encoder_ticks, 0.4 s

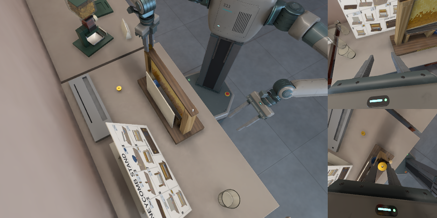R joints 129 69 -113 131 -71 92 161, 419 -358 337, 0 0 -100, -98 21 0, 32. L joints 94 62 -104 129 -123 44 38, 599 194 238, 54 -44 -72, -67 -74 -4, 66. Torso joints 799. Base. Camera 1086 12 1178, -39 -16 -91, -40 91 1
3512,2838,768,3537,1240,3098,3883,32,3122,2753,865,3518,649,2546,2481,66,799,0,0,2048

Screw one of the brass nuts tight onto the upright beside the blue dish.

3496,2839,788,3537,1239,3106,3570,47,3122,2753,865,3519,648,2546,2481,66,799,0,0,2048
